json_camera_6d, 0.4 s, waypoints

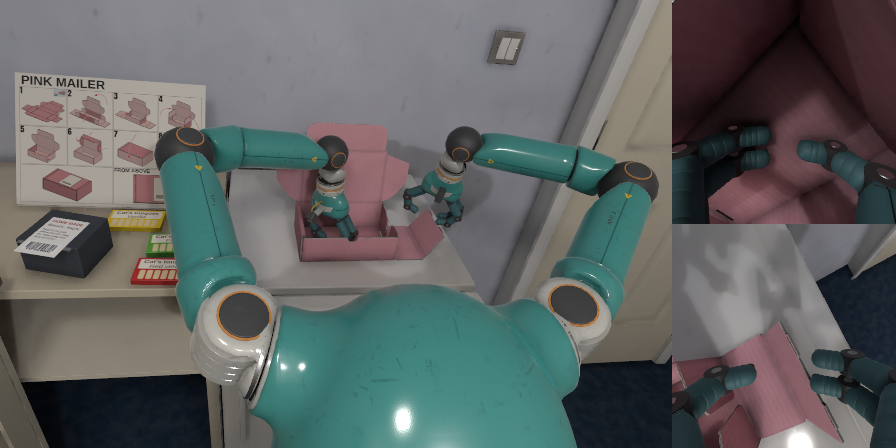R 218 -18 1091, -17 61 78, 93 36 -8, 46, tips 0 -32 129, 12 31 131, -12 30 128. L -15 44 1061, -2 80 60, -81 -36 46, 21, tips 0 20 129, 12 -18 130, -12 -19 131. Base. Camera 627, 11 -83 -55
{"right": {"position": [0.218, -0.018, 1.091], "rotation": [0.326, -0.710, 0.624, 0.931, 0.357, -0.079], "gripper": 0.046, "thumb": [0.000, -0.032, 0.129], "index": [0.012, 0.031, 0.131], "middle": [-0.012, 0.030, 0.128]}, "left": {"position": [-0.015, 0.044, 1.061], "rotation": [-0.579, 0.479, -0.659, -0.815, -0.358, 0.456], "gripper": 0.021, "thumb": [0.000, 0.020, 0.129], "index": [0.012, -0.018, 0.130], "middle": [-0.012, -0.019, 0.131]}, "base": [0.000, 0.000, 0.000]}

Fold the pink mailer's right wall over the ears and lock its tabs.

{"right": {"position": [0.206, -0.013, 1.077], "rotation": [0.096, -0.738, 0.668, 0.804, 0.454, 0.385], "gripper": 0.043, "thumb": [0.000, -0.032, 0.129], "index": [0.012, 0.031, 0.131], "middle": [-0.012, 0.026, 0.130]}, "left": {"position": [-0.016, 0.050, 1.065], "rotation": [-0.581, 0.475, -0.661, -0.814, -0.354, 0.460], "gripper": 0.029, "thumb": [0.000, 0.025, 0.133], "index": [0.012, -0.024, 0.134], "middle": [-0.012, -0.019, 0.131]}, "base": [0.000, 0.000, 0.000]}
